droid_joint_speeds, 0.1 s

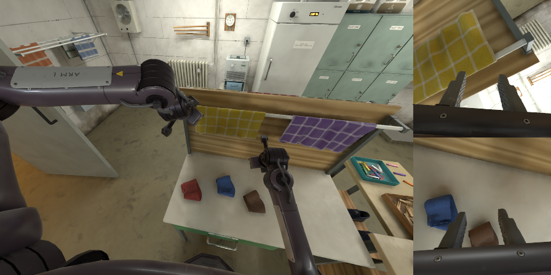R joints 6 5 -12 109 8 -86 -10, 554 -174 1087, 48 0 -88, 23 -96 13, 46. L joints 122 42 -108 118 -67 -28 -54, 588 135 1337, 80 -2 -60, 37 81 46, 46. Torso joints 936. Base. Head 9 45. Camera 137 13 1650, 70 11 -71, 15 -99 0

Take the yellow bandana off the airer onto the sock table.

[0.08, 0.15, -0.11, 0.11, -0.12, -0.14, -0.12, 0.59, -0.12, 0.03, 0.08, -0.03, 0.03, -0.15, 0.64, 0.58, 0.000, 0.000, 0.000, 0.00, 0.00, 0.00]
